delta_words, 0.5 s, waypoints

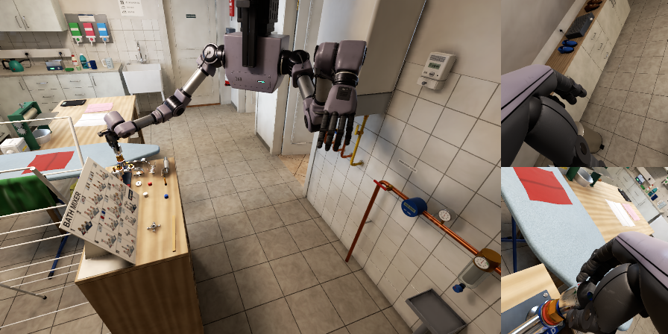R -731 669 1141, 1 100 7, -75 -3 66, 35, tips 15 21 125, 23 70 125, 5 73 126, -12 43 56, -28 41 51. L 224 301 606, 0 100 0, 35 0 93, 96, tips 15 12 123, 26 -105 124, 5 -106 125, -16 -106 122, -40 -102 103. Base. Camera 831, 1 57 82, 100 -3 0

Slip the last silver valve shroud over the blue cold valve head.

R down 29 tipaway 0 close 15t500513498i500495499m500491497r500500500l500500500 Lt500500500 B500500500
